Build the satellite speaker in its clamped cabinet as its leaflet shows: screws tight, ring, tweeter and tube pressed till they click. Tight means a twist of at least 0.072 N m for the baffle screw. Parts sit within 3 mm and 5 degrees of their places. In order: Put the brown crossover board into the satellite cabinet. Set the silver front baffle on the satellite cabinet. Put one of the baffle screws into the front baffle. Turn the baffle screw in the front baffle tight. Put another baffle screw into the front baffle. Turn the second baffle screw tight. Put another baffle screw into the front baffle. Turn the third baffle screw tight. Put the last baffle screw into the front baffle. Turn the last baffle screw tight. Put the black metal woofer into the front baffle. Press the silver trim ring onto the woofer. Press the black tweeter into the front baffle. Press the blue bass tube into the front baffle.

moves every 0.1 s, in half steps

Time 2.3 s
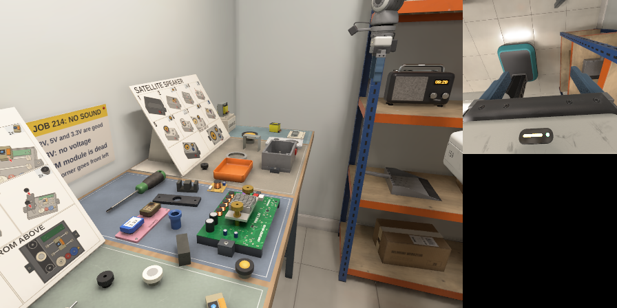C520 R620525486501600500534499594110e650414415

hold
B504500500
B514500500
B524500500
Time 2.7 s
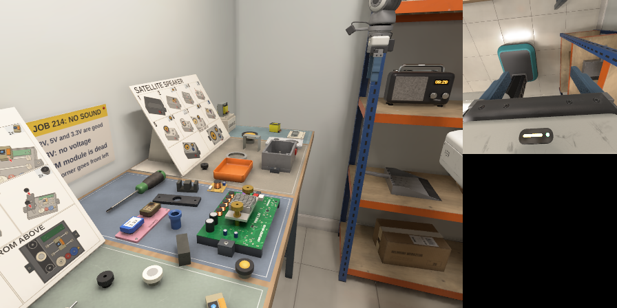C520 R616525487500600500534499594110e647414415

B531500500
B533500500
B529500500
B519500500
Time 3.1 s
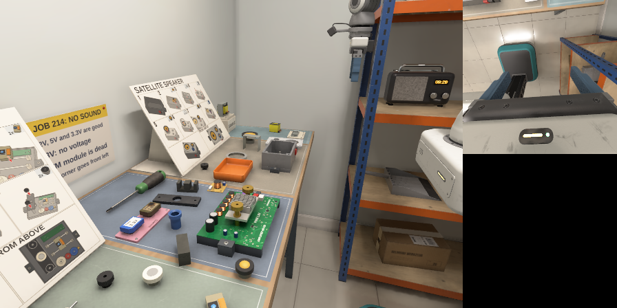C520 R603525492501600500534499594110e635414420

hold
hold
hold
hold
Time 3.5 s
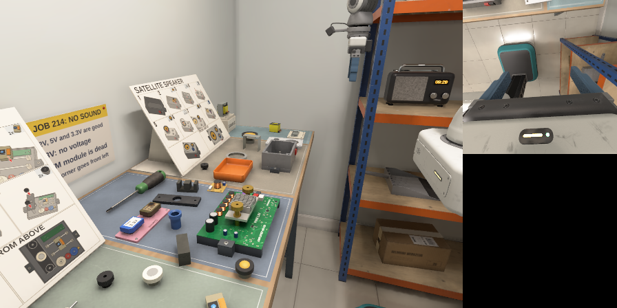C520 R603525492501600500534499594110e633414421

hold
hold
hold
hold
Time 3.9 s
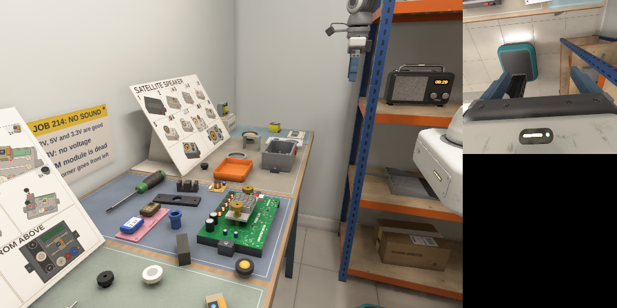C520 R603525492501600500534499594110e633414421

R484506490500496500460
R466512479500492500460
R441520464500482500460
R422528453500472500460
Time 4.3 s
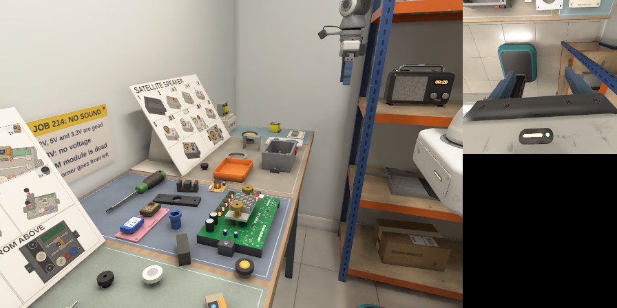C520 R596527488501600500527499596090e631414420

R411532447500468500460
R405532443500466500460
R404534441498464501464
R403534440499462503500
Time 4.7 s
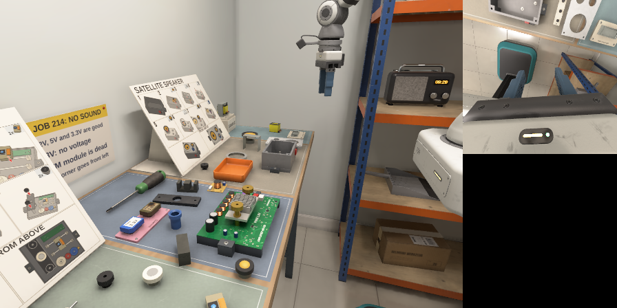C520 R573535474501600500498500600049e622416421

R404534441499464503500
R402534442499464503500
R401534440498464501500
R401534440500464500500
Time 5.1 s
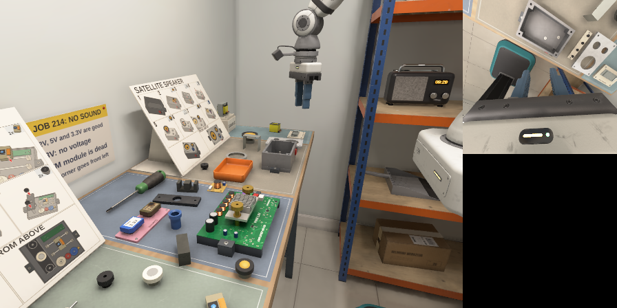C520 R555542463501600500475500597036e609420422

R401534440501464502500
R402534442499464503500
R402534442498464501500
R402534442498464501500
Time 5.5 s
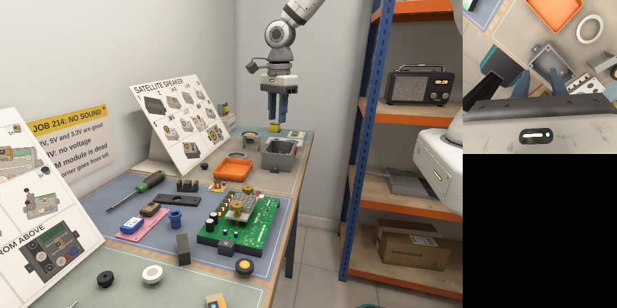C520 R531550448501600500447500585036e594426420

R401534440499464503500
R401534440499464503500
R402534442499464503500
R402534442499464503500
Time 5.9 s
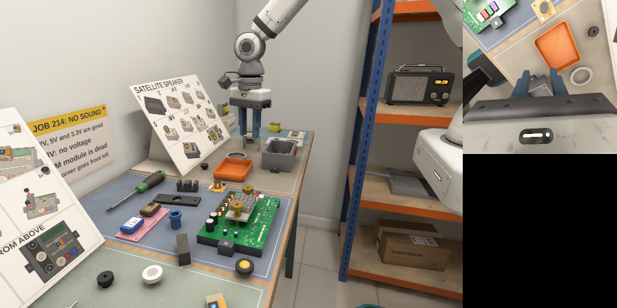C520 R510558435500600500426500567036e579436416

R402534442500464500500
R405534443500464500500
R422544453499468503500
R444550467499474503500
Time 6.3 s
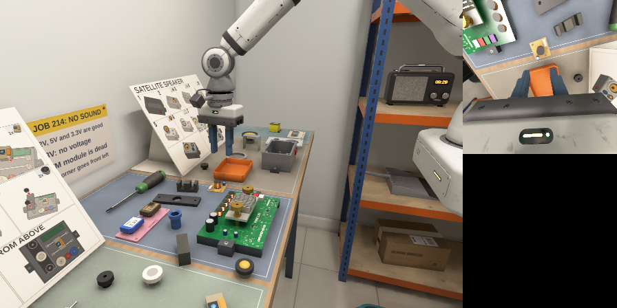C520 R491567424501600500412500547036e565449411

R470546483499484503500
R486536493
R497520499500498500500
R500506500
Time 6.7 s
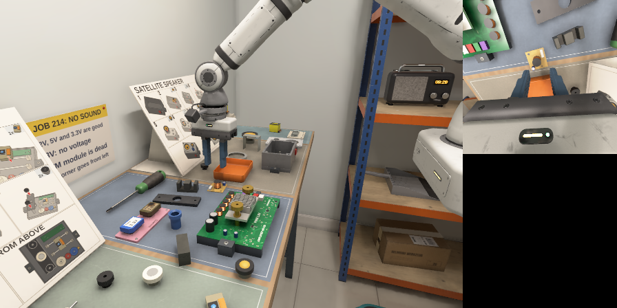C520 R489573422501600500409500542036e560456411

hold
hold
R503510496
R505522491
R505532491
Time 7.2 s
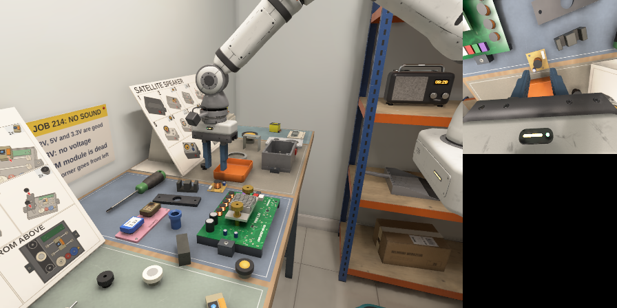C520 R489576421500600500409500542036e559457410

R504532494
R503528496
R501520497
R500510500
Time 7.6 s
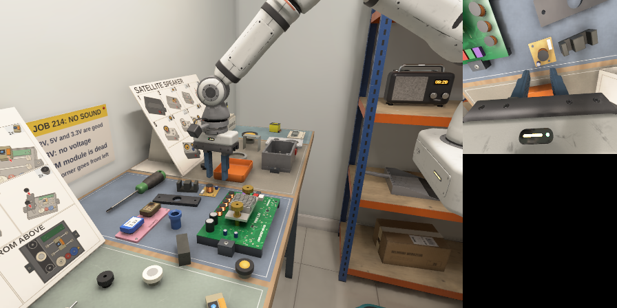C520 R490582420501600500409501542036e557460410

hold
hold
hold
R495484494500500500493
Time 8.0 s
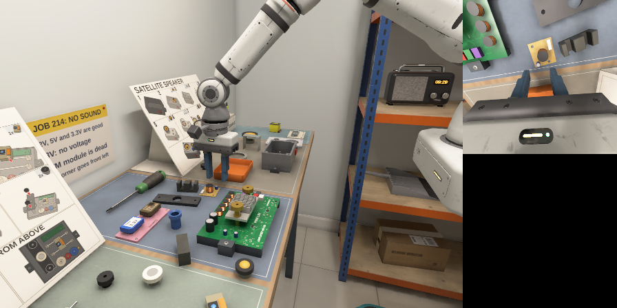C520 R489582420501600500409500542036e557460410

R490472487
R482482475
R476502467
R480518476
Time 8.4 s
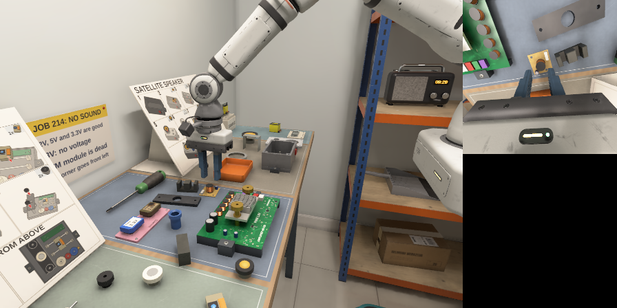C520 R485580415500600500409500542029e557461407

R491522491
R499514498
hold
hold
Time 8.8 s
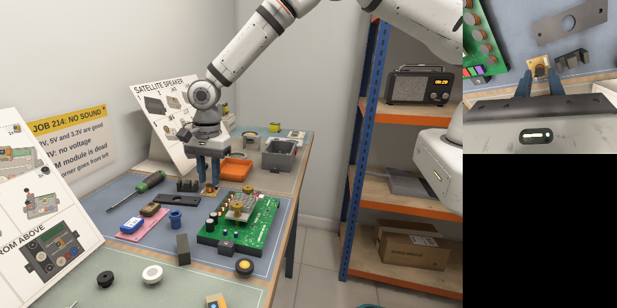C520 R485583414500600500409500542029e555463407

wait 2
R500504500
R500506500
R501508502
R501508502
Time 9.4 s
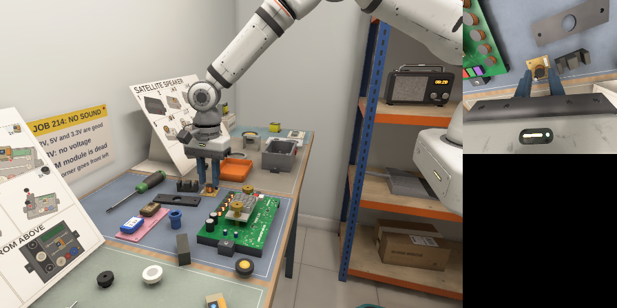C520 R484584415500600500409500542029e555464407

R500508500
R500508500
R500508500
R500508500
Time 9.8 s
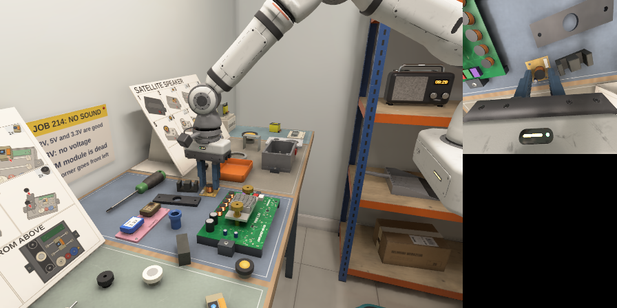C520 R485586415501600500409500542029e554465407

hold
hold
R502498499501500502480
hold
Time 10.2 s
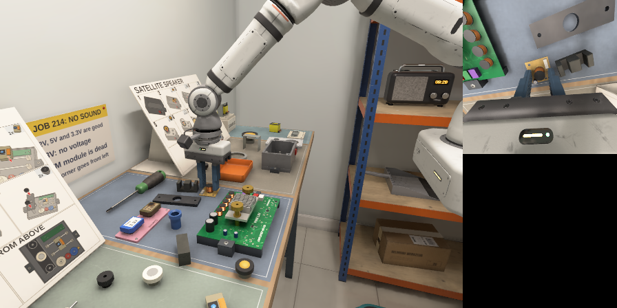C520 R485586415500600500409500542029e554466407

hold
hold
hold
hold
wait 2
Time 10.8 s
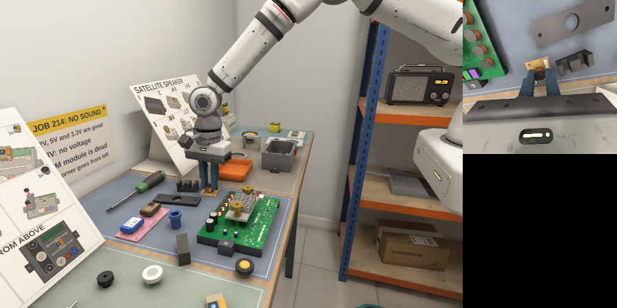C520 R485586415500600500409500542019e554465407

R500480500
R501456502
R511426508500502500500
R522410518
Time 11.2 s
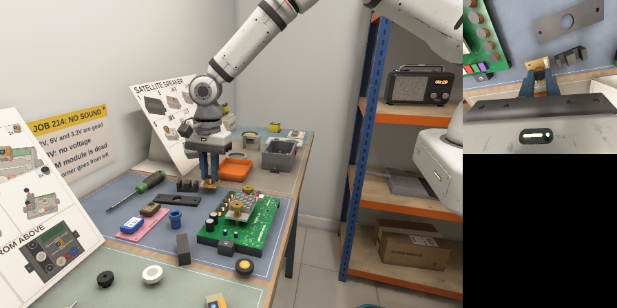C520 R485577415499600500410499543019e557459407

R546418540499504498500
R567442563499504498500
R582470576500504500500
R589488580500504500500
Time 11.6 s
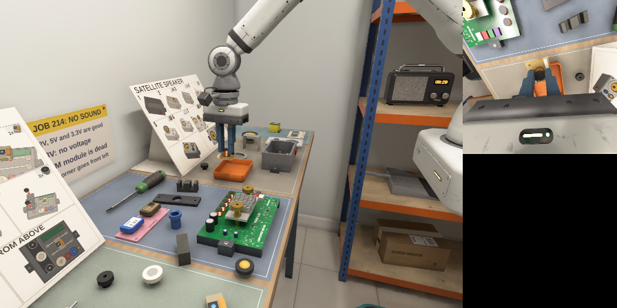C520 R498564427499600500411499545019e569445413

R590498579499506498500
R589500582
R589500582502504499500
R591500581502504499500
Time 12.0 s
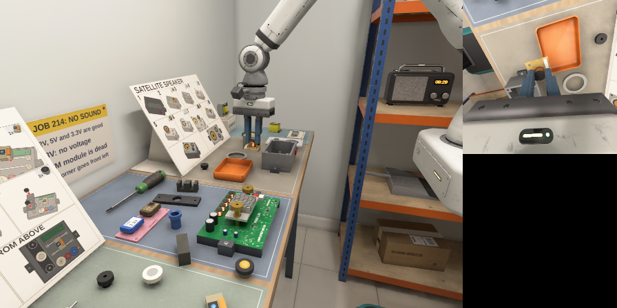C520 R515564443500600499412500548019e579438422

R591500581502504499500
R589500580500506500500
R580502571
R566506560502504499500
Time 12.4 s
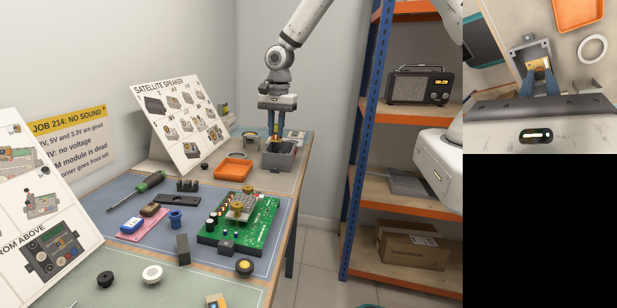C520 R537564462499600499414500551019e588434431

R540516539
R520524519
R507518506
hold
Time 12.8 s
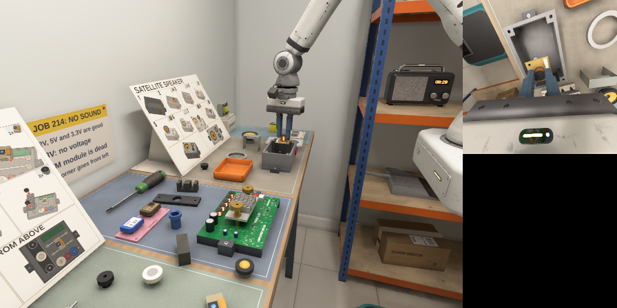C520 R543568467500600500415500552019e589435435

R500500500
hold
hold
hold
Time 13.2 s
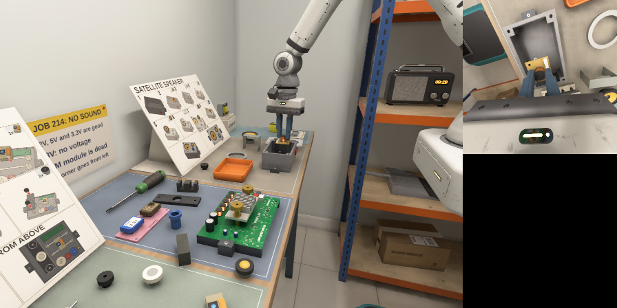C520 R543569468500600500415500552019e589435435

R498506510
R497514521
R498530519
R502544508
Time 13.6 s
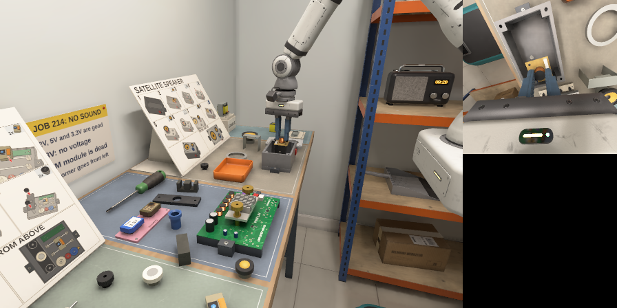C520 R542572471500600500415500552019e587438438

R501540502
R500528500
R500514500
hold
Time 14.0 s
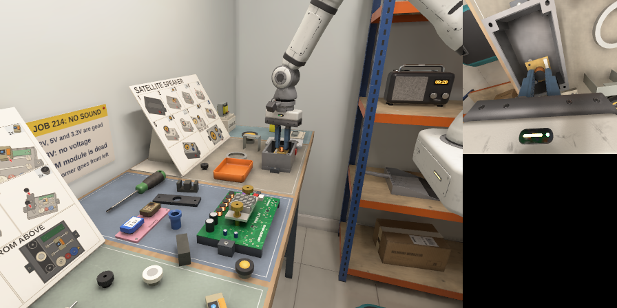C520 R542579471500600500415500552019e584442440

hold
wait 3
R500500500
R500504500
R500508500
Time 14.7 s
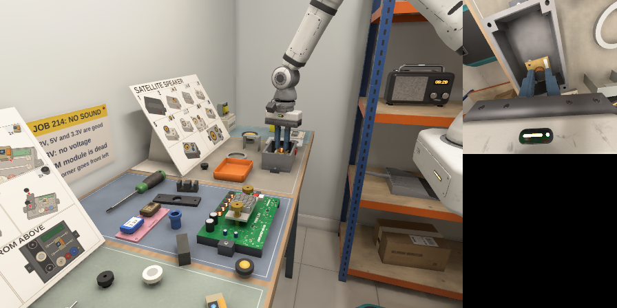C520 R542579471500600500415500552019e584442440

R500508500
R500510500
R502510499
R500510500
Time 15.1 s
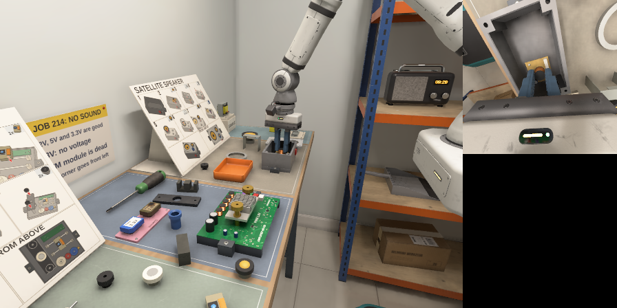C520 R542582471500600500415500552019e583444441

R500510500
hold
hold
R500502500500500500510
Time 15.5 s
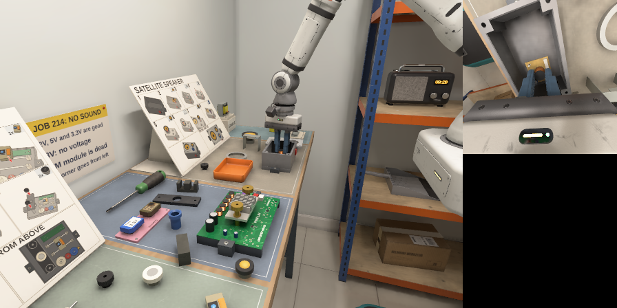C520 R542582471500600500415500552019e582444441

hold
hold
hold
hold
hold
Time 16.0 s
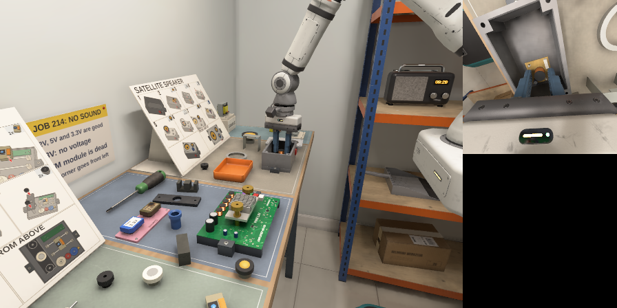C520 R542583471500600500415500552029e582445442

R502482499
R502460499500498500500
R504434503
R509422514500496500507
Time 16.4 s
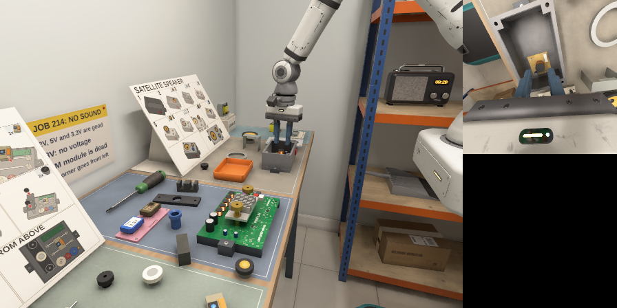C520 R543572471500600500414500551029e586440439

R531438543500492500500
R551464571500488500500
R561486588500486500500
R563498592500486500500
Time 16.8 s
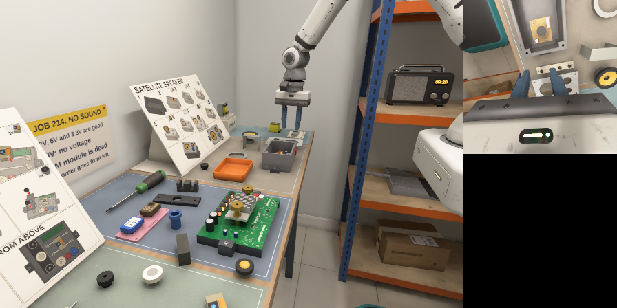C520 R554565487499600500410499543036e596435443

R565506591499486498500
R561512588500486500500
R553538575500486500500
R540560556502488499500
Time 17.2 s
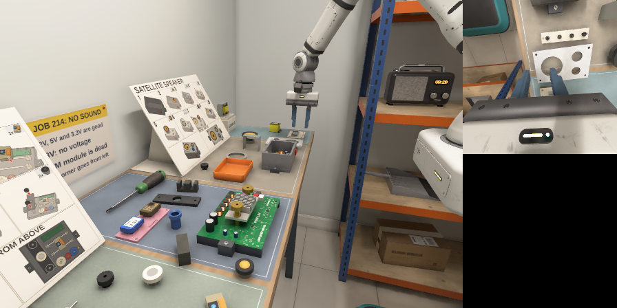C520 R566571504500600499406500533036e601440454

R522568534502492499500
R509560514502494499500
R504544503
R500530500
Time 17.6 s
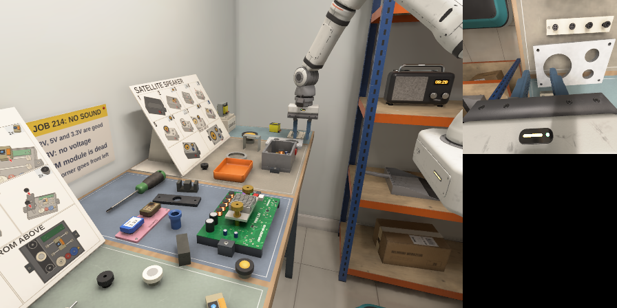C520 R568583507500600500405500530036e599448462

R500516500
hold
hold
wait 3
R500504500
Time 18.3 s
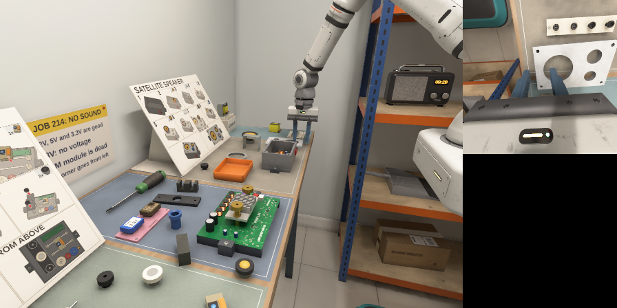C520 R568584507500600500405500530036e598449463

R499508498
R499510498
R499510498
R499512498
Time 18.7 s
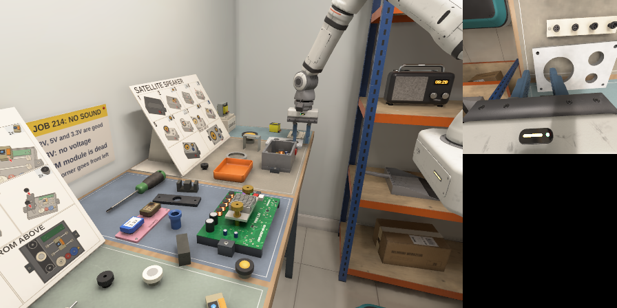C520 R568586507500600500405500530036e598451463

R499512498
hold
hold
R500498500500500500471
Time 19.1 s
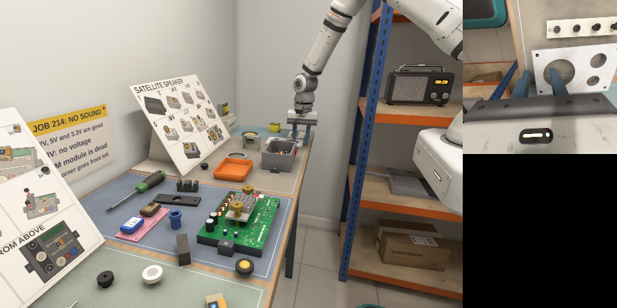C520 R568588507500600500405500530036e597452464

hold
hold
hold
hold
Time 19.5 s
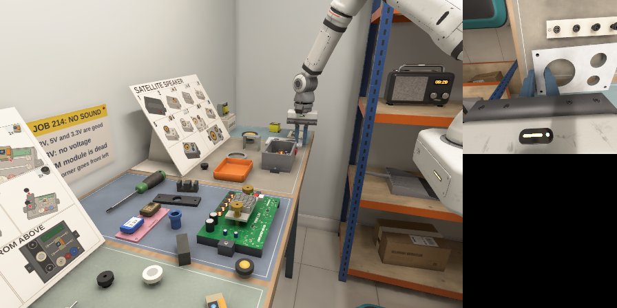C520 R568588507500600500405500530017e597452464

hold
hold
hold
R500480500
R499456498500504500500
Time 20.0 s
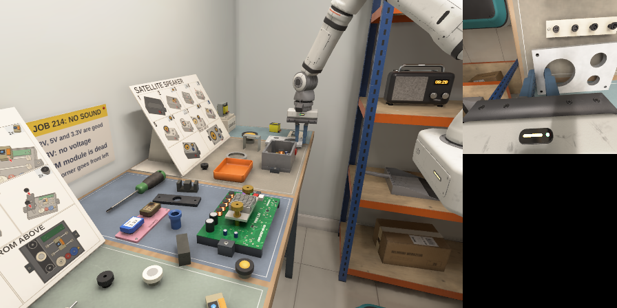C520 R568585507500600500405500530016e598451463

R496428491500524500500
R487412477500546500500
R470418450500562500500
R453440423498572501500
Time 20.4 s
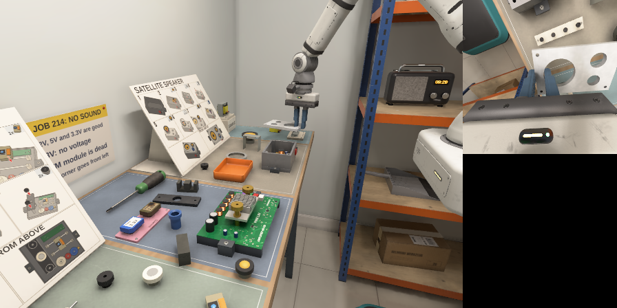C520 R563568499500600501422500563016e600439453

R442468406498576501500
R440488400500578500500
R439498398500578500500
R438500397498576501500
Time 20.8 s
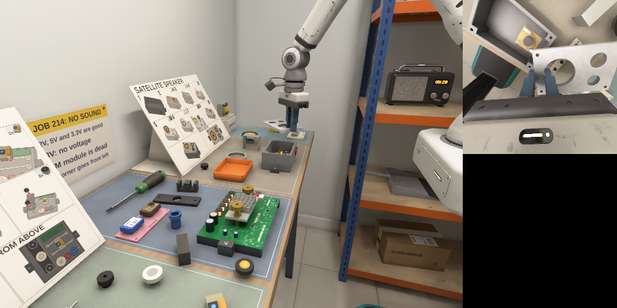C520 R550566477500600501470499595016e595434440

R438500397498576501500
R440500400498576501500
R447502410498568501500
R454508426498556501500
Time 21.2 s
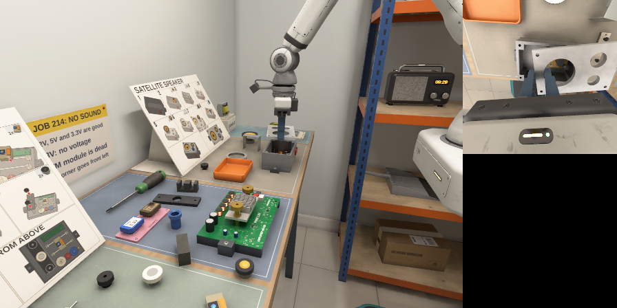C520 R539566459500600500517500599016e588433430

R471518452500536500500
R485526478500518500500
R497518493
hold
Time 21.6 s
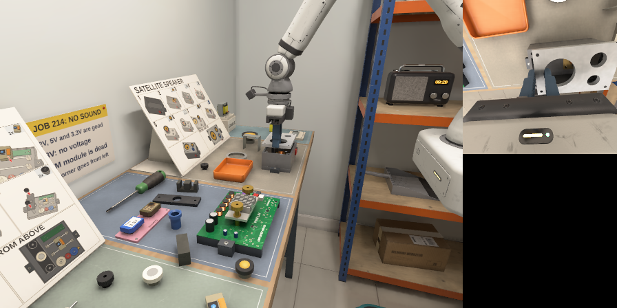C520 R535570452500600500534500594016e584436427

hold
hold
R500502491
R500506482
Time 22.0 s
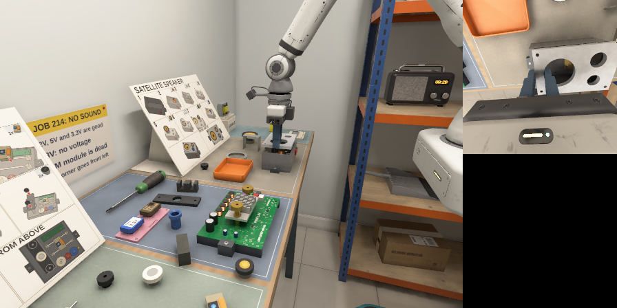C520 R535570451500600500534500594016e584436427

R499510485
R499512494
R499512498
R500512500
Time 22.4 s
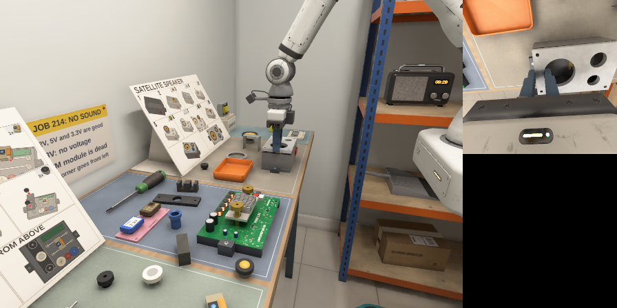C520 R535573449500600500534500594016e582437426

R500510500
R500506500
hold
R500502500500500500500
R500502500
hold
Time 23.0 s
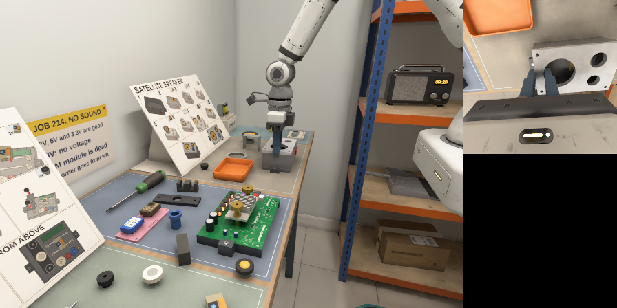C520 R535574449500600500534500594016e581438427

R500502500500500500510
hold
hold
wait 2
R500500500
